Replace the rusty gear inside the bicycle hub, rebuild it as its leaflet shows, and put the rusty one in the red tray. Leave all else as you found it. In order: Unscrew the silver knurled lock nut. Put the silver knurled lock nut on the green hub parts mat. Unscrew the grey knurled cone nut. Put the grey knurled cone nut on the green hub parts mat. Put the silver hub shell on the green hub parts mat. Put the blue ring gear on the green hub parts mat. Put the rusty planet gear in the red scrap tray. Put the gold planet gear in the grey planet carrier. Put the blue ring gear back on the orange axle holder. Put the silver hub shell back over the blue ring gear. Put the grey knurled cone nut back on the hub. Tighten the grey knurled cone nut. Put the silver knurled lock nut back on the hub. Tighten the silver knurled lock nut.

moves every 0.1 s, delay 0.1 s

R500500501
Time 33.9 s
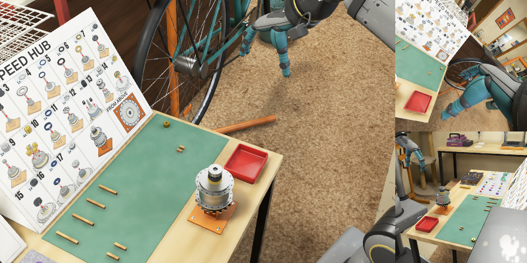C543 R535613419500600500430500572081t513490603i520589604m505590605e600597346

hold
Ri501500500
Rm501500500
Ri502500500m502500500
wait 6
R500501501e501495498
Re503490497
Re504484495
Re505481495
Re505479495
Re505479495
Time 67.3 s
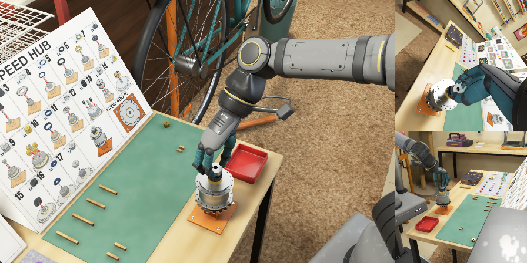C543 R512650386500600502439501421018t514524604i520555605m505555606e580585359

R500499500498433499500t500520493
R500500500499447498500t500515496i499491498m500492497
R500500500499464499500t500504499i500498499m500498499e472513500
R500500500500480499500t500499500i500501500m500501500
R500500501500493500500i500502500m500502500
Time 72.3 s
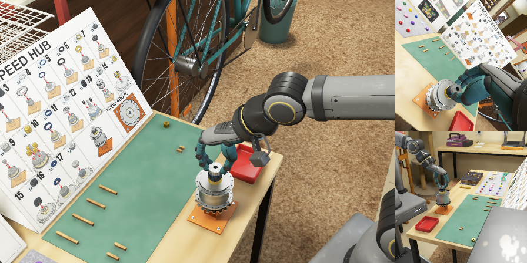C543 R513649386501600501403501526018t514524604i520555605m505555606e608585353

R500500501499425500500t500517495
R499500500499422500500
R499499500499421500500
R499499500499421501500
R500499500499420500500
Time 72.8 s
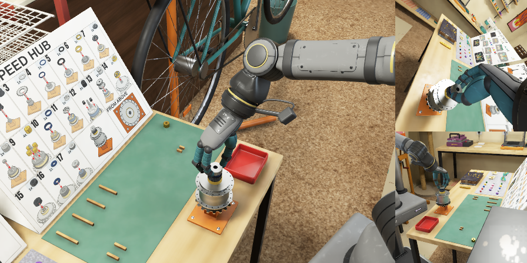C543 R512649386501600501430501429018t513524604i520555605m505555606e584584359

R500499500499425500500
R500500500499436499500
R500500500498453499500
R500500500499473499500
R500498500499488499500
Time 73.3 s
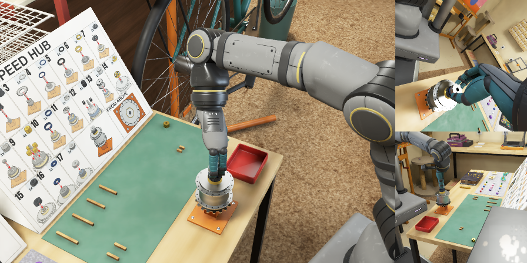C543 R512649386499600500514500401018t513524604i520554605m506555606e562591359

R500497500500496499500
R500496500
R500497501
hold
hold
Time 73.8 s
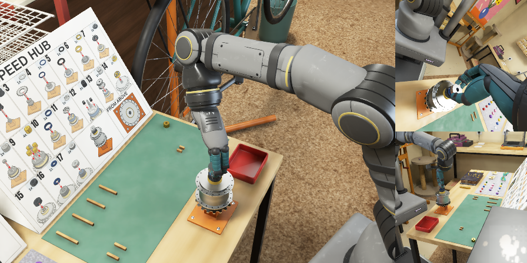C543 R512648386500600500520500402018t513524605i520554605m506555606e561591360

hold
R500497501500504500500
R499494502500509500500t501516494i499491497m500492496
R496494506500520500500t501515495i499492497m500493497
R492496511500531500500t501514496i499492498
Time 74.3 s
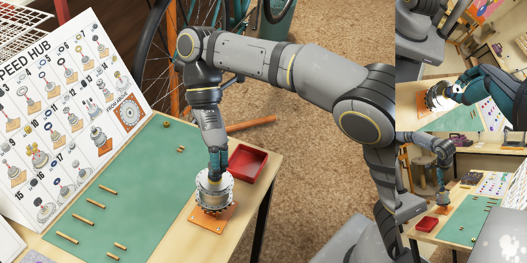C543 R512647386500600500512500401018t512523604i520554605m506554605e562591360

R488500515500542500500t501514496i499493498m499494498
R485503518500550501500t501513496e513494498
R484506519500555501500
R484507520500557501500i499494498m500494498
R485509520500557500500
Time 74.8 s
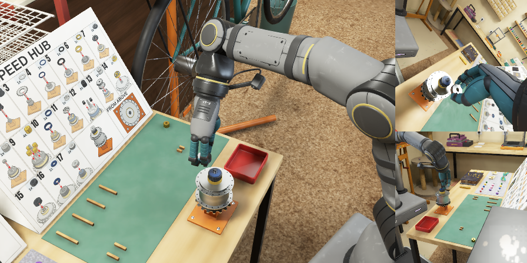C543 R506648393500600500447500415019t512523604i520554605m505555605e568588359

R485509519500557500500t501512497
R485510519500557500500
R485511519500557501500
R485512519501557501500
R485512518501556501500
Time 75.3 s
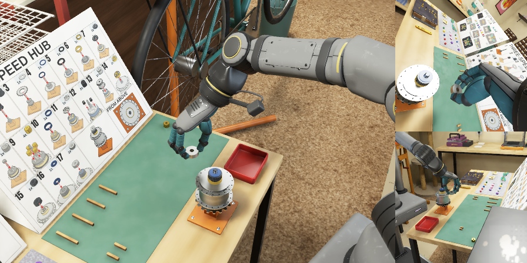C543 R500653401501600499402501479019t512523604i520554605m505555606e579585358

R486511516501552501500
R486510514501545501500
R486512515501532501500
R484515517501520501500e471505489
R480522523
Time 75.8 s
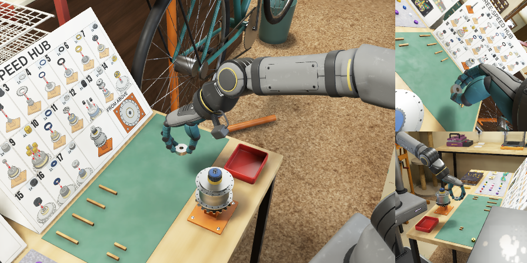C543 R494658407500600499407500537019t512523604i520554605m505555606e579585357

R475530528501504500500
R474539531
R476544529
R483543522
R489536514
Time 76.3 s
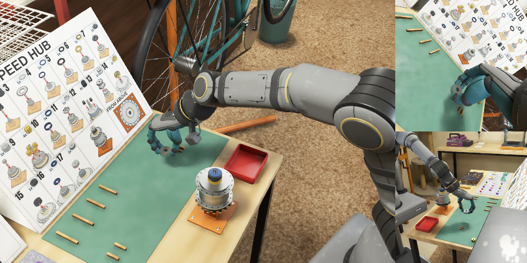C543 R485673418501600500409501540019t512523604i520554605m505555606e558593359

R495526507
R498517503t501509498i499495499m500496498
R500509501t500503500i500498500m500499500
R500505500t500499500i500501500m500501500
Rt500499500i500501500m500501500
